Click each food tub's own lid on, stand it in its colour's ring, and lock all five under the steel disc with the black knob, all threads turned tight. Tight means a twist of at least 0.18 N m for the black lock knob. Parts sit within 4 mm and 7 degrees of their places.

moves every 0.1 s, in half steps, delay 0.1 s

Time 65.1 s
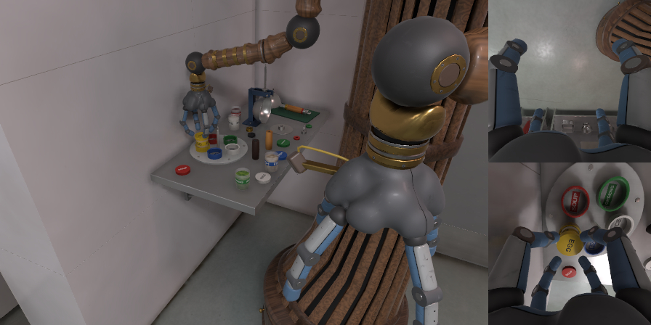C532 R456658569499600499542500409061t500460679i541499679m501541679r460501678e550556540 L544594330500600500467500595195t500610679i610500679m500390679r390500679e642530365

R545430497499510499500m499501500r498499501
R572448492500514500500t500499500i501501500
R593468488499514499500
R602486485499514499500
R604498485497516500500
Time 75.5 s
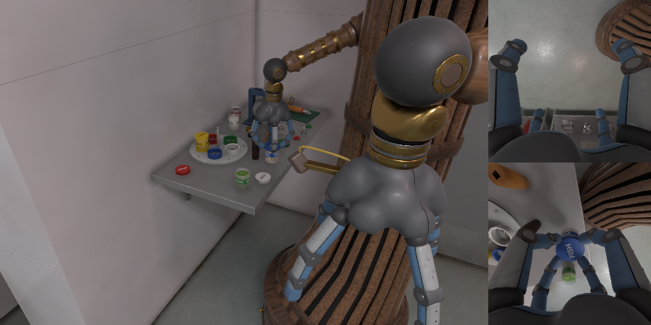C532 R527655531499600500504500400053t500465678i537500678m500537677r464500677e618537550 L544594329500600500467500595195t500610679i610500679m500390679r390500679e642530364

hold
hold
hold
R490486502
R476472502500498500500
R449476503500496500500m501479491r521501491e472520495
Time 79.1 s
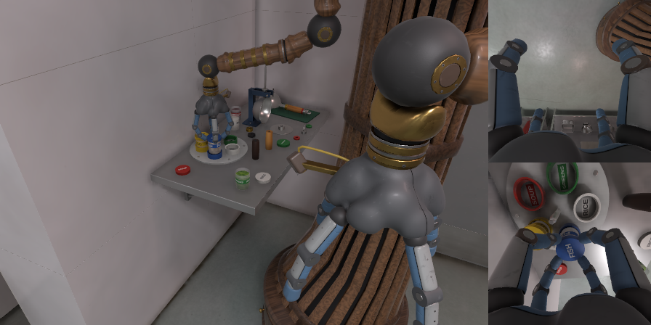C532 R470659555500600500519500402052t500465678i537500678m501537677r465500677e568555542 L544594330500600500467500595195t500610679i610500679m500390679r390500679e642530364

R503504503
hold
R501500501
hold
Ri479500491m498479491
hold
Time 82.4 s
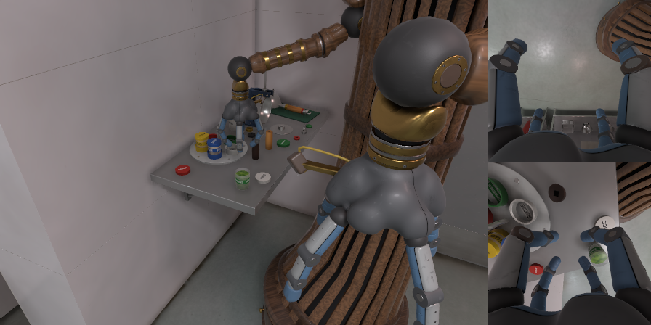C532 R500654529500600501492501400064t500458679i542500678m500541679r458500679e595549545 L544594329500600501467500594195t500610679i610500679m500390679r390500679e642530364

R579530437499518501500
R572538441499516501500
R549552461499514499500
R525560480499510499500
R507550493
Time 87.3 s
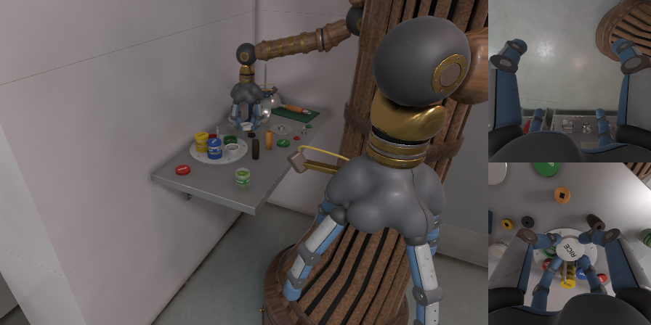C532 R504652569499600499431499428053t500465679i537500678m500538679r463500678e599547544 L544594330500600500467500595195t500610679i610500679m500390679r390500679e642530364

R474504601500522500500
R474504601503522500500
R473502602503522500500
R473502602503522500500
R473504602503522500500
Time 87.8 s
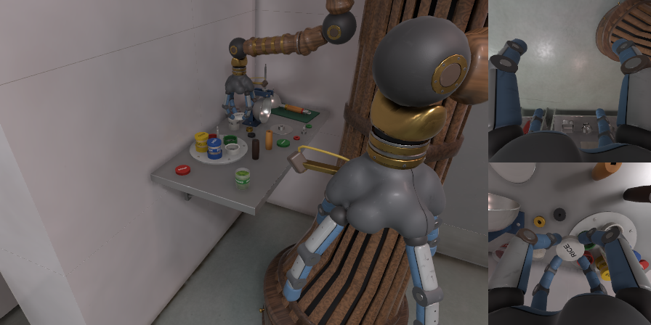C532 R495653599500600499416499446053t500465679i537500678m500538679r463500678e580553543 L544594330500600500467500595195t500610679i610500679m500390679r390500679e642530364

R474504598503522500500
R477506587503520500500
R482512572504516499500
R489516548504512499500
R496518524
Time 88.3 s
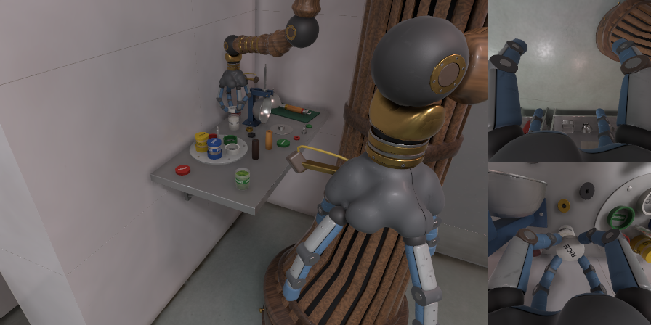C532 R489655622499600498407498462053t500465679i537500678m500538679r463500678e550556542 L544594330500600500467500595195t500610679i610500679m500390679r390500679e642530364

R502512510504502499500
hold
hold
R500500500500500500500
R499500501
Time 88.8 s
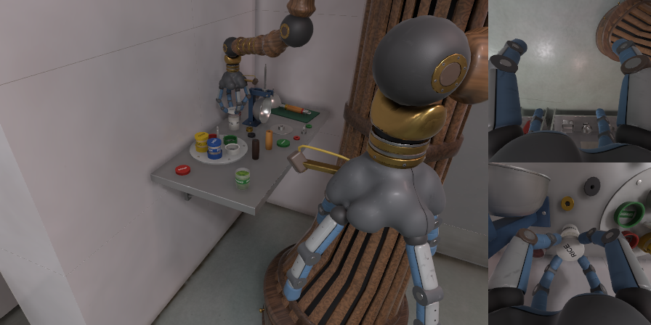C532 R489657624500600500407500464053t500465679i537500678m500538679r463500678e545555543 L544594330500600500467500595195t500610679i610500679m500390679r390500679e642530364

hold
R503502500501500501500
R507510496511500508500
R511518491521500515500
R511520491520500514500e586500492
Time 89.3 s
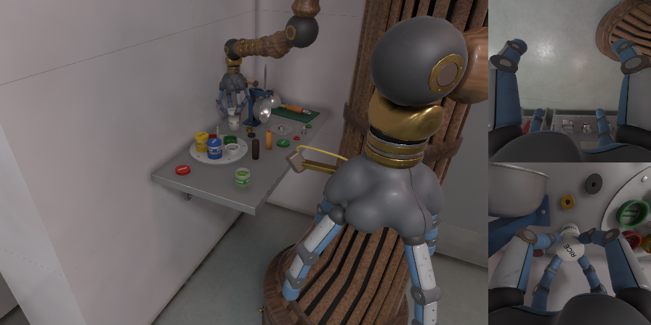C532 R489659623496600506407498464053t500465679i537500678m500538679r463500678e550556542 L543594330500600500467500595195t500610679i610500679m500390679r390500679e642530364

R507518493511500511500
R500512497
R497508500
R497506506i487501495m499485494r514499494
R497504509
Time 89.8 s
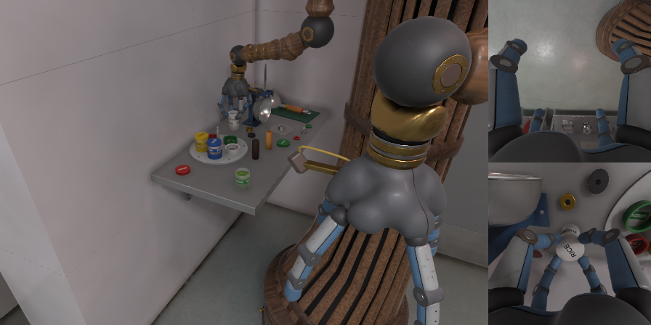C532 R489662622490599514407495464053t500465679i537500678m500538679r463500678e562556542 L544594330500600500467500594195t500610679i610500679m500390679r390500679e642530364

R497500509
R497500506497500497500
R500504506493500493500
R499508507489500492500
R497510506486500489500
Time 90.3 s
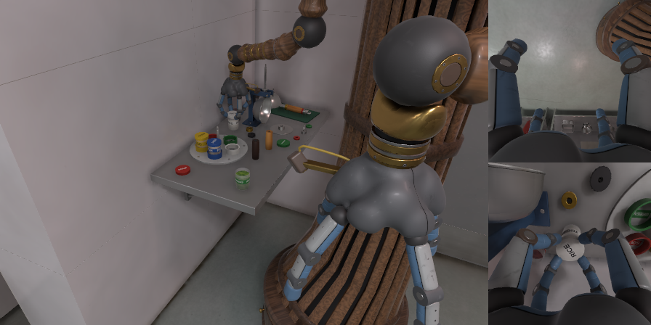C532 R489663624493599510407497464053t500465679i537501678m500538679r463500678e556556542 L544594330500600500467500595195t500610679i610500679m500390679r390500679e642530364

R497506506484500487500
R497502503489500492500
R501500501496500496500
hold
hold
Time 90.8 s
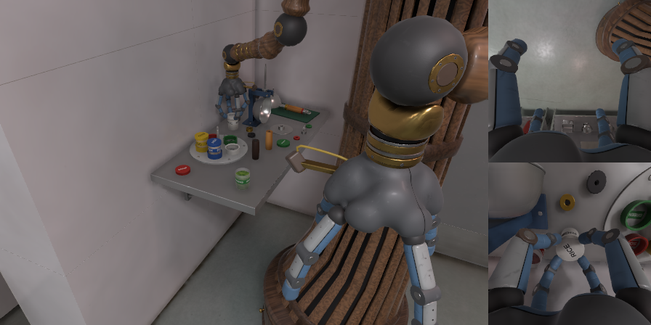C532 R488665624500600500407500464053t500465679i537501678m500538679r463500678e541554544 L543594330500600500467500595195t500610679i610500679m500390679r390500679e642530365

Ri488499495
R500500500
hold
R499500499
hold
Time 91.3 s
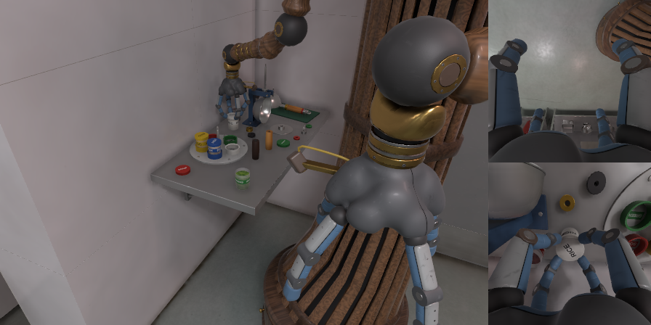C532 R488665624500600500407500464053t500465679i537500678m500538678r463500678e541554544 L544594330500600500467500595195t500610679i610500679m500390679r390500679e642530364

hold
R503508503
R501516501t500514494i482500493m500479491r519500491
R501518501t500515493i481500492m500478490r520500491
R501524501i480500492r520500491
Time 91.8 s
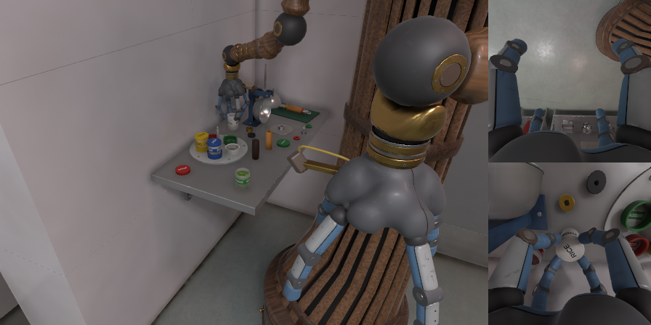C532 R488666624500600500407500464053t500465679i537500678m500538678r464500678e540554544 L544594329500600500467500595195t500610679i610500679m500390679r390500679e642530364

R503526500i479500491m499479491
R503526500
R503524500
R503522500
R503510500
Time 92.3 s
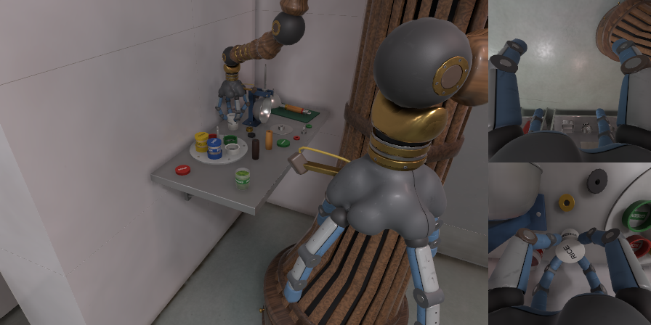C532 R488667624500600501407500464052t500466678i536500677m500537677r464500677e538554545 L544594329500600501467499595195t500610679i610500679m500390679r390500679e642530364

R503496500
R503488500
R501478501
R501464501
R503456500
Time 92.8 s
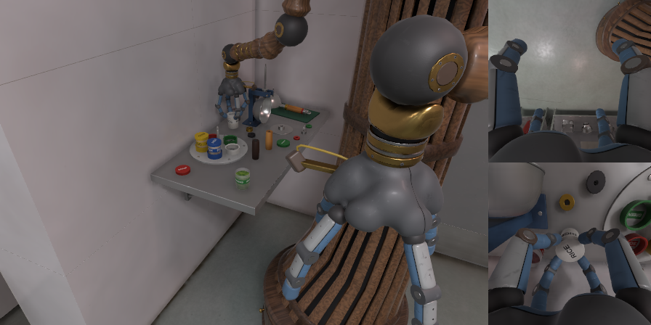C532 R488663624500600500407500464052t500465678i536500678m500538678r464500677e541555544 L543594330500600500467500595195t500610679i610500679m500390679r390500679e642530364

R503458500
R501466501
R499478501
R499488501
R501494501
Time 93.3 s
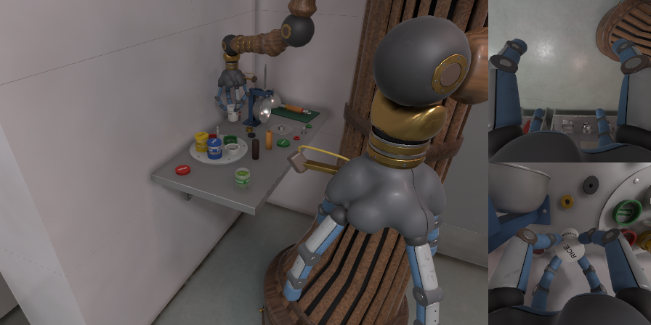C532 R488654624500600501407500464052t500465678i536500678m500538678r464500677e546555543 L544594330500600500467500595195t500610679i610500679m500390679r390500679e642530364

hold
hold
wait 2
R503500503
hold
hold
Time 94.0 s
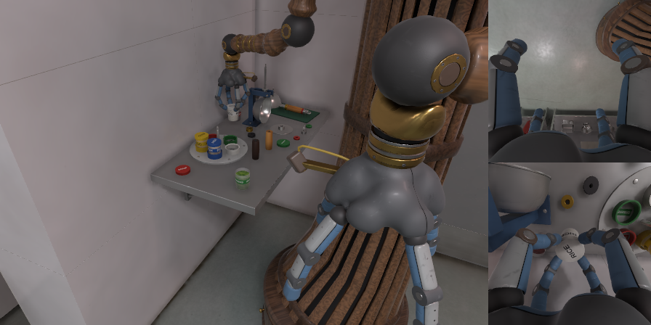C532 R488654624500600500407500464052t500465678i536500678m500538678r464500677e546555543 L544594330500600500467500595195t500610679i610500679m500390679r390500679e642530364

hold
R501484490500504500500
R503470475500508500500
R505474443499514501500
R503486414499520501500
R502494398499524501500
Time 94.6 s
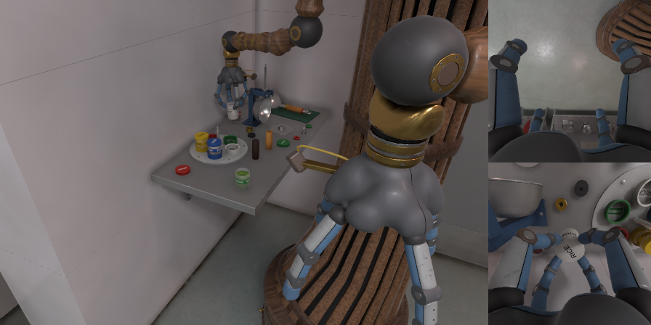C532 R488650617500600501405500470052t500465678i536500678m500538678r464500677e556556542 L544594330500600500467500595195t500610679i610500679m500390679r390500679e642530364

R502500392499524501500
R503502391497524503500m501478491r521501491
R502502392497524503500
R500502394497524503500
R500502397496524501500
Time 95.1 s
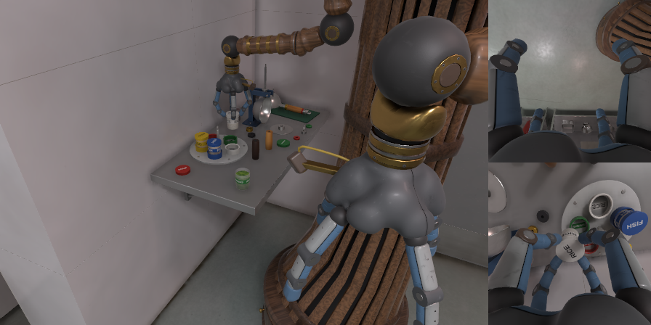C532 R489649588499600501400499493053t500465678i536500678m501538678r464500677e579553541 L544594330500600500467500594195t500610679i610500679m500390679r390500679e642530364

R502506407496522501500
R502510424499518501500
R501516450499512501500
R501520476497508500500
R500514494
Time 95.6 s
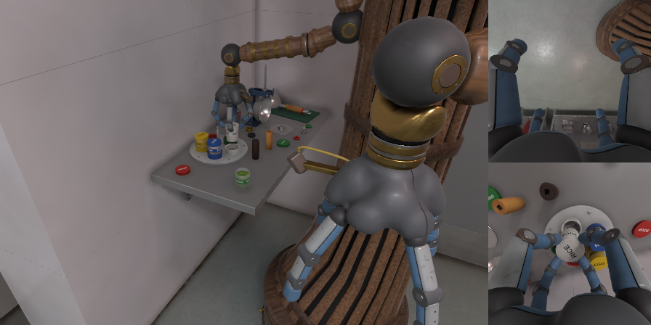C532 R489651564498600501401498512052t500465678i537500678m501538678r464500677e587552539 L544594329500600500467500595195t500610679i610500679m500390679r390500679e642530364

R499504501
hold
Rm499478490r520499491
R503502503
R503518503
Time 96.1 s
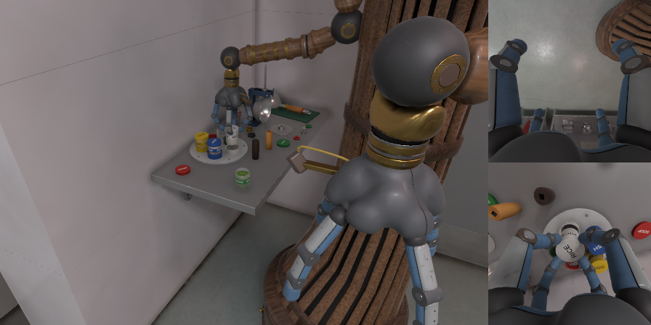C532 R489653563498600500401498514052t500465678i536500678m501538678r464500677e586552538 L544594330500600500467500595195t500610679i610500679m500390679r390500679e642530364

R500532503500500503500
R500528503
R501516501
R501510501
hold
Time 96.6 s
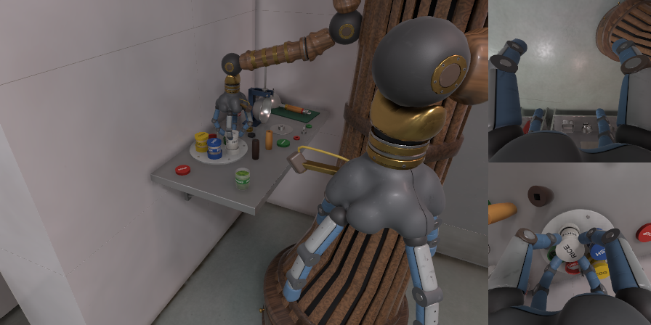C532 R489659563497600500401497514052t500465678i536500678m500538678r464500677e585552538 L544594330500600500467500595195t500610679i610500679m500390679r390500679e642530364

hold
R503500503
hold
hold
R500504503
R500510503
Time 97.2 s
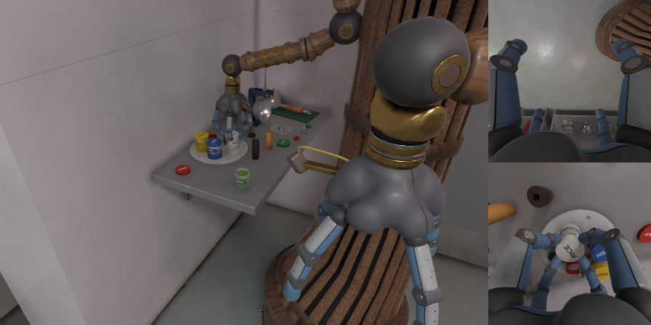C532 R489660563497600501401497514052t500465678i536500678m500538678r464500677e585552538 L544594329500600500467500595195t500610679i610500679m500390679r390500679e642530364

R501514501
R501516501
R500512503
R500508503
hold
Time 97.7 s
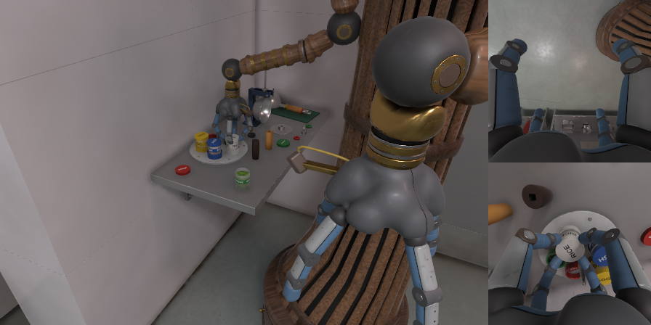C532 R489664563497600501401497514052t500465678i536500678m500538678r464500677e583553538 L544594330500600500467500595195t500610679i610500679m500390679r390500679e642530364

hold
Rt500511496i484500494m500483493r515500494
R501500501t500504499i494500498m500494498r505500498
Rt500499500i501500500m500501500r499500500
R503500503i501500500m500501500r499500500
Rt500498500i502500500m500501500r499500500
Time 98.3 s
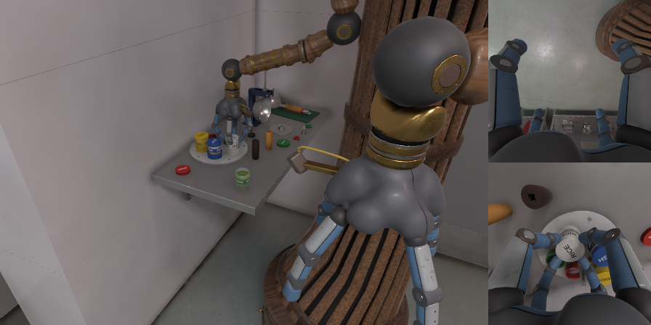C532 R489664563497600501401497514056t500464679i538500678m500539678r462500678e583553538 L544594329500600500467500595195t500610679i610500679m500390679r390500679e642530364

R501496501t500498500i502500500m500502500r498500500
R501480501t500497500r498500500
R501458504
R503432508500508500500t500497500
R509416517500516500500i501500500r499500500e531492508
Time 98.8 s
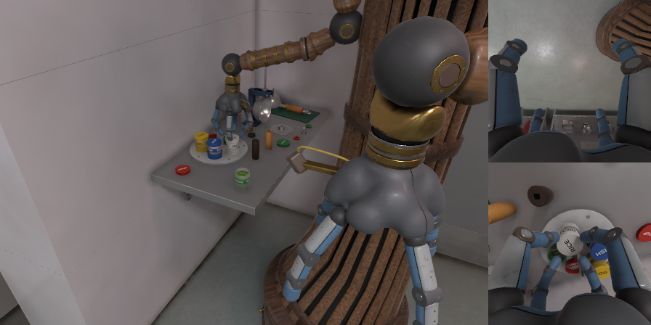C532 R489657564497600501401497514061t500460679i540500678m500542678r460500678e585552538 L544594330500600500467500595195t500610679i610500679m500390679r390500679e642530364

R517418542499522501500t500498500i502500500r498500501e533490515
R526430568499528501500e527490512
R531448586499532504500e520492508
R535464596500532503500e517494511
R534472600500532503500e504498507
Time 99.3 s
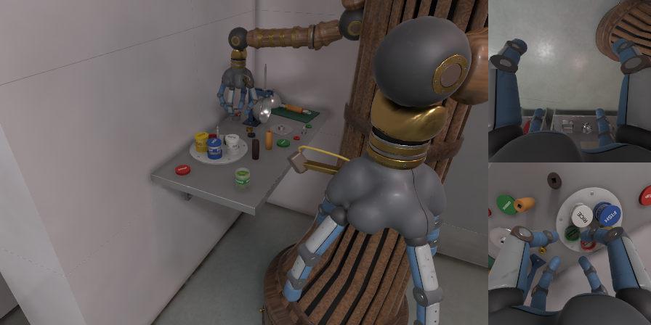C532 R494638579494600501408494538064t500458679i542500678m500542678r458500679e593550541 L544594330500600500467500595195t500610679i610500679m500390679r390500679e642530364

R529476602500532503500e490504499
R524476602500532503500
R518476602500532503500
R508476603500532503500
R500478603501532501500
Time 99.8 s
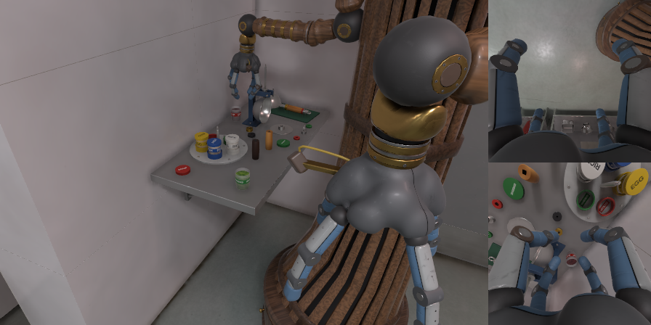C532 R501631607492600502424492565064t500458679i542500678m500542678r458500679e588551541 L544594330500600500467500595195t500610679i610500679m500390679r390500679e642530364

R490478602503532503500e404518498
R484480599503530503500
R483488598501530501500
R481498594501528501500
R481524585503530500500
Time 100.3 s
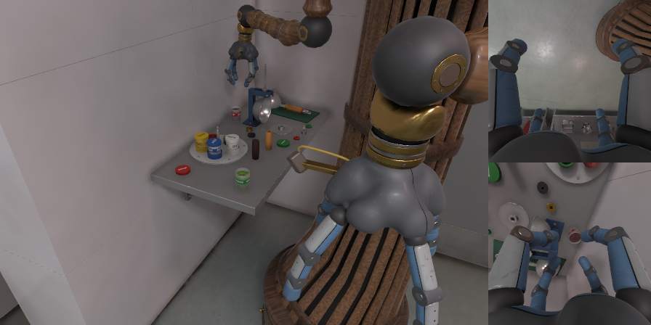C532 R497626635490599504447491584064t500458679i542500678m500542678r458500679e560556542 L544594330500600500467500595195t500610679i610500679m500390679r390500679e642530364

R482556572503530500500
R488580550504528501500
R496594524504524501500
R500594508503514500500
R501584501503504500500
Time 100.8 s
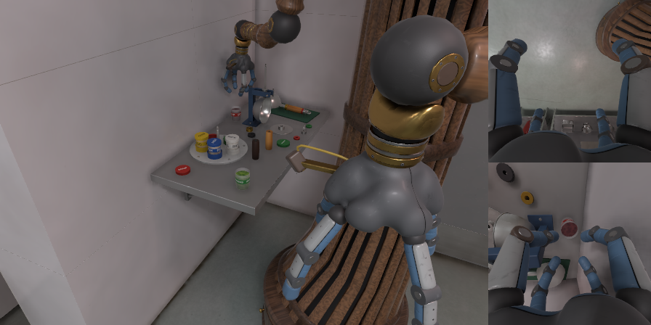C532 R494646649490599506470491595064t500458679i542500678m500542678r458500679e536553548 L544594330500600500467500595195t500610679i610500679m500390679r390500679e642530365

R500564500
R501544499
R500524500
hold
hold
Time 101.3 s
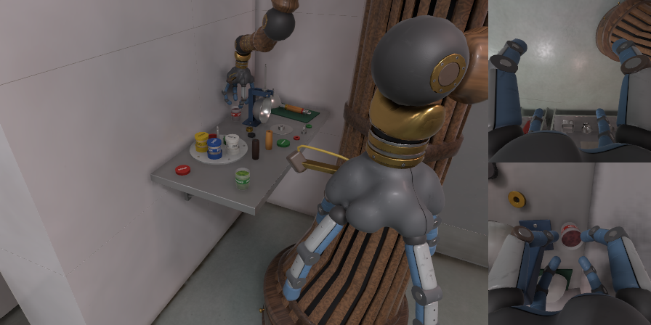C532 R493659649489599508470490595064t500458679i542500678m500542678r458500679e531552552 L544594330500600500467500595195t500610679i610500679m500390679r390500679e642530364

hold
hold
R497512497508502491500
R491522494518502484500
R489520494521500484500
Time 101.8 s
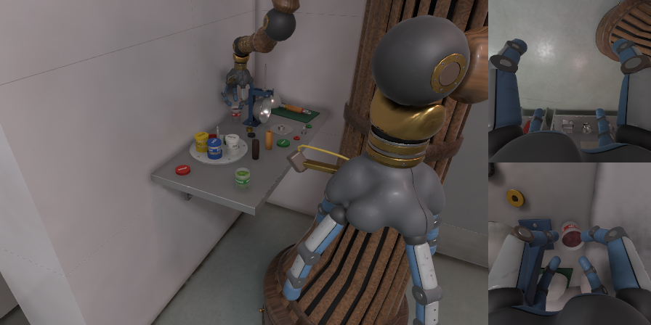C532 R493661649494599512471487595064t500458679i542500678m500542678r458500679e532552551 L544594330500600500467500595195t500610679i610500679m500390679r390500679e642530364

R490518496518500487500
R496518496517502491500
R500516497514502494500
R501514499508500497500
R501514499r499498500
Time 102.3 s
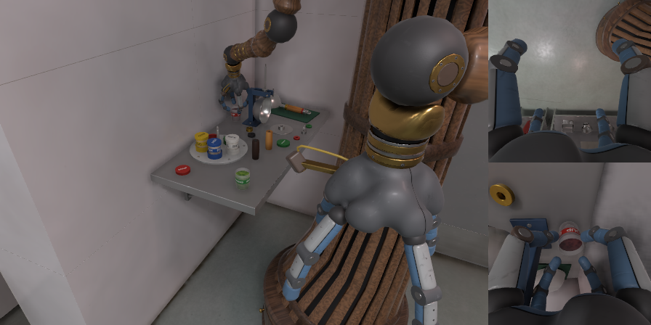C532 R491665649504596526468476592064t500458679i542500678m500542678r458501679e533553548 L544594330500600500467500595195t500610679i610500679m500390679r390500679e642530365

R503514500r499498500
R504512499501502501500r499498500
R504512499
R504510499
R504506499r499497500
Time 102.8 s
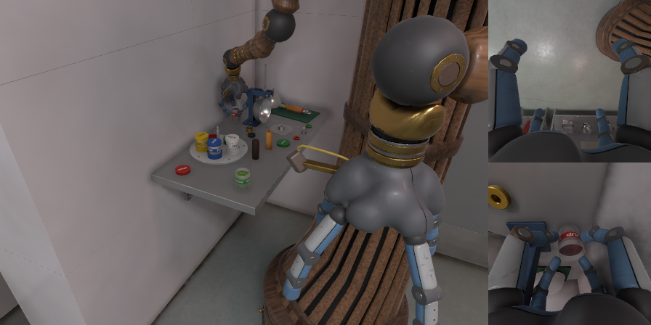C532 R491669649504596527468475591064t500458679i542500678m500542678r458501679e531552548 L544594330500600500467500595195t500610679i610500679m500390679r390500679e642530365

R504504499
hold
hold
R503504500t500502500i498500500m500499500r502499500
R503506500t500504500i496500500m500496500r504499500
Rt500504500r505500500
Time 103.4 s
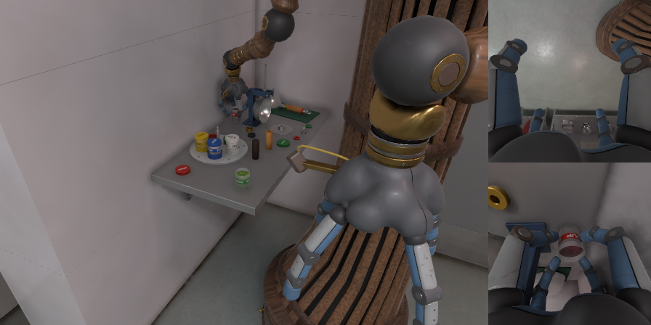C532 R491669648504596527468476591063t500458679i542500678m500542678r458500679e531552549 L544594330500600500467500595195t500610679i610500679m500390679r390500679e642530365

Rt500504500i496500500m500496500r505500500
Rt500504500i496500500m500496500r505500500
Rt500504500m500496500r505500500
Rt500504500i501500500m500501500r505500500
R501496501t500502500r505500500
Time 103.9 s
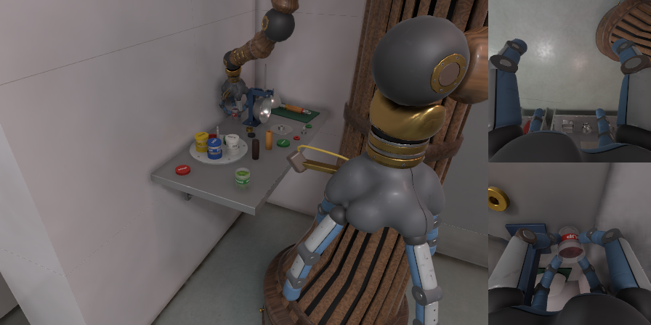C532 R491670648504596527468475592052t500465679i537500679m500537679r466500679e531552549 L544594330500600500467500595195t500610679i610500679m500390679r390500679e642530364

R501490501i498500499m500497499r502500499
R501482501t500504498i492500498m500490497r506499497
R503470500t500508497i487500496m500486496r510500495
R503460500t500509496i486500495m500487496r512500495
R500456500m500489496
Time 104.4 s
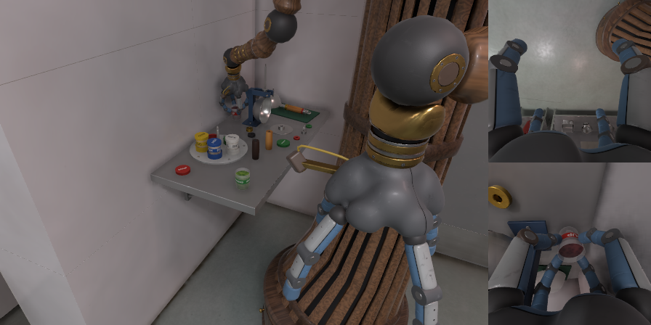C532 R491666648504596528469475592049t500467679i537500679m500535678r469500678e534553547 L544594330500600500467500595195t500610679i610500679m500390679r390500679e642530364

R503452500
R503432497500498500500
R501414493500496500500m501489495
R501406482500494500500
R502408466500494500500
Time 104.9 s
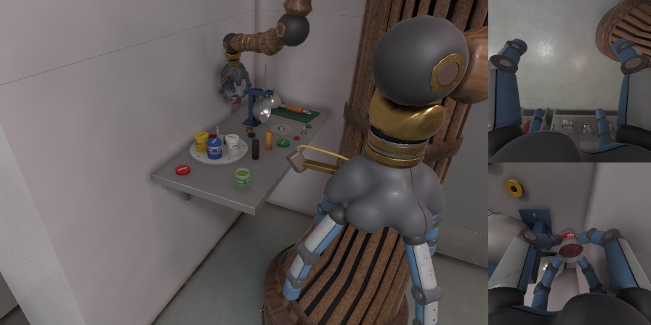C532 R491649647503596528467475591048t500467678i536500678m500535678r469500678e544555544 L544594330500600500467500595195t500610679i610500679m500390679r390500679e642530365

R504418445497494500500
R503434428497494500500
R503458414500494500500
R503482405
R503500400497496500500
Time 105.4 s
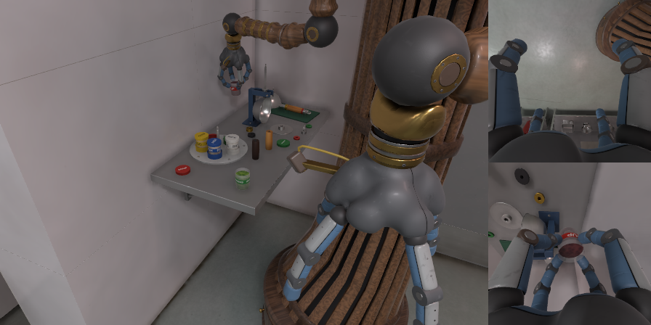C532 R491628630501596529462474589048t500467678i536500678m500535678r469500678e568555542 L544594330500600500467500594195t500610679i610500679m500390679r390500679e642530364

R502512398497494500500
R500518400497494500500i487499495m501489496r510500495e558488506
R496520401497494500500
R493520401497494500500
R490520401499494499500
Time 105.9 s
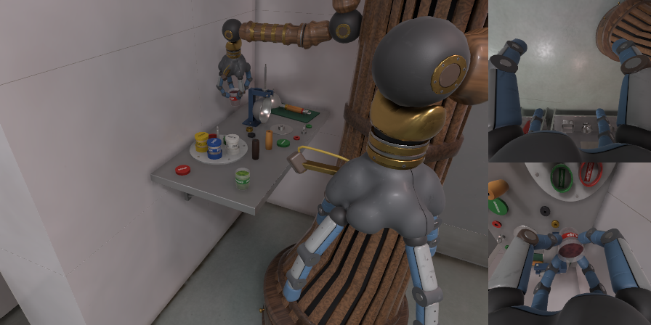C532 R491631602500596528457474587048t500467678i536499678m500535678r469500678e586552542 L544594330500600500467500595195t500610679i610500679m500390679r390500679e642530364

R485520401499494499500
R481518403499494501500
R476518404499494501500
R475518406497494500500
R471518407497494500500r509499496
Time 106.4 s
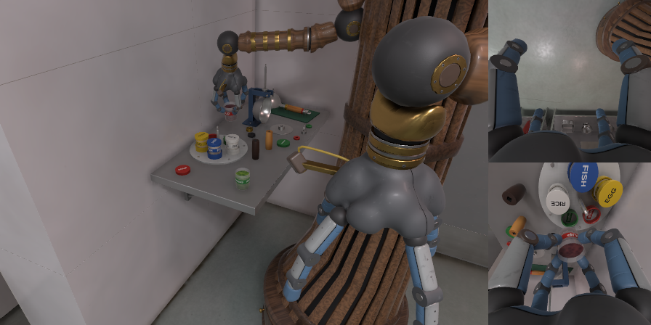C532 R487636574499596529453474584048t500467678i536499678m500535678r469500678e589551542 L544594329500600500467500595195t500610679i610500679m500390679r390500679e642530364

R468518407
R467518408497496500500
R465520410499494499500
R465528413500494500500
R465538416499494501500
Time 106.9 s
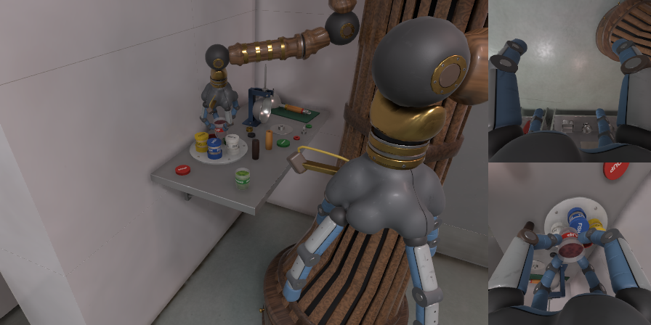C532 R477642547498596528448475582048t500467678i536499678m500535678r469499678e580553540 L544594329500600500467500595195t500610679i610500679m500390679r390500679e642530364

R469550423497494500500
R472560434497494500500i486498494
R483566455499494501500
R491564477499496501500
R497550492497496500500
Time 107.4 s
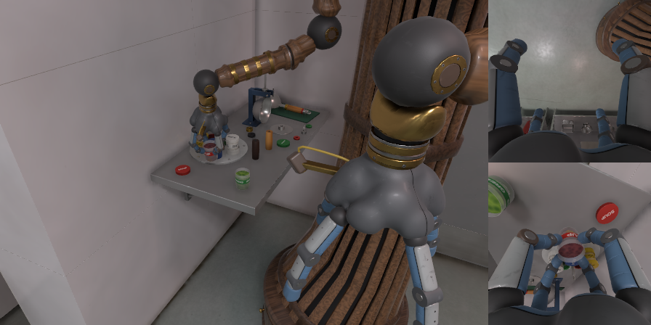C532 R469657527496596529444474579048t500467678i536499678m500535678r469499678e566556536 L544594329500600500467500595195t500610679i610500679m500390679r390500679e642530365

R500532500
R503514503
R503502503
R503498503499500501500
hold
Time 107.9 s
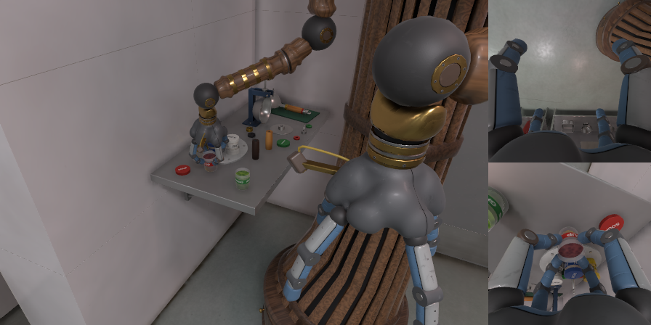C532 R469665525496596528443475578048t500467678i536499678m500535678r469499678e563556535 L544594330500600500467500595195t500610679i610500679m500390679r390500679e642530365

R501500504496500501500
R503502511484500504500t500509496m500490497r509498497
R506502517476500507500
R506506514483500506500
R503512508
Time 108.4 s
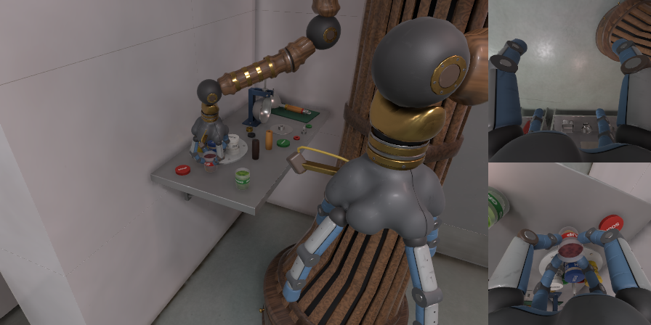C532 R469666527493598518444481580048t500467679i536499678m500535678r469499678e567556537 L544594329500600501467500595195t500610679i610500679m500390679r390500679e642530365

R500514503
R499512501
R501508501
R503504503
hold
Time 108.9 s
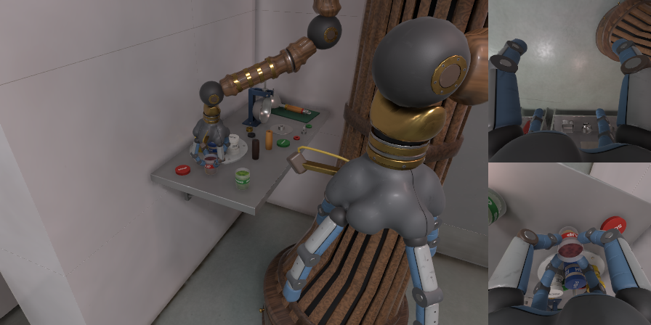C532 R469669527492598515444483581048t500467679i536499678m500534678r469499678e567556537 L544594329500600501467500594195t500610679i610500679m500390679r390500679e642530364

hold
Rt500505498i493499497m501495498r505499498
Rt500501500i499500500m500499500r501500500
Rt500499500i501500500m500501500r499500500
Rt500498500i501500500m500502500r498500500
